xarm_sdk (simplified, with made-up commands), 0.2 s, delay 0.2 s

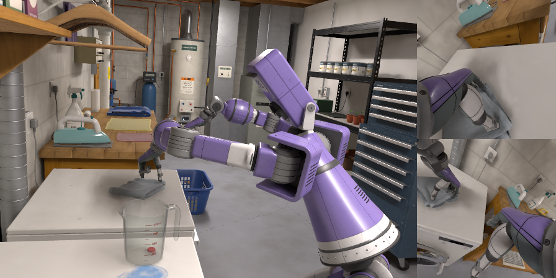R 659 -125 143, 0 0 -100, 87 50 0, 96, tips 15 -12 123, 21 103 125, 3 107 125, -13 107 122. L 674 122 36, -14 -2 -99, -98 -11 14, 51, tips 15 -1 125, 15 -92 125, 6 -44 74, -10 -40 66. Camera -287 1170 529, 54 -82 -21, -83 -56 7
right.set_servo_cartesian([659.4, -124.8, 142.6, 180.0, 0.0, 120.0])
right.set_gripper_position(850)
right.move_thumb(15.2, -12.0, 123.1)
right.move_index(20.7, 103.1, 125.1)
right.move_middle(3.5, 106.5, 125.4)
right.move_ring(-12.5, 107.0, 121.8)
left.set_servo_cartesian([674.2, 121.9, 36.1, 171.8, -0.1, -83.4])
left.set_gripper_position(455)
left.move_thumb(15.4, -1.4, 124.6)
left.move_index(15.1, -92.1, 125.4)
left.move_middle(6.3, -43.5, 74.0)
left.move_ring(-9.8, -40.3, 65.7)

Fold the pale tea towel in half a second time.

right.set_servo_cartesian([659.3, -124.7, 142.7, 180.0, 0.0, 120.0])
right.move_thumb(15.2, -11.8, 123.0)
right.move_index(20.8, 105.8, 124.0)
right.move_middle(3.5, 106.7, 125.3)
right.move_ring(-12.5, 106.4, 121.8)
left.set_servo_cartesian([673.9, 120.5, 22.5, 175.4, 0.1, -83.5])
left.set_gripper_position(456)
left.move_thumb(15.3, -1.3, 124.6)
left.move_index(14.8, -91.9, 125.3)
left.move_middle(6.3, -43.5, 74.1)
left.move_ring(-9.8, -40.3, 65.8)
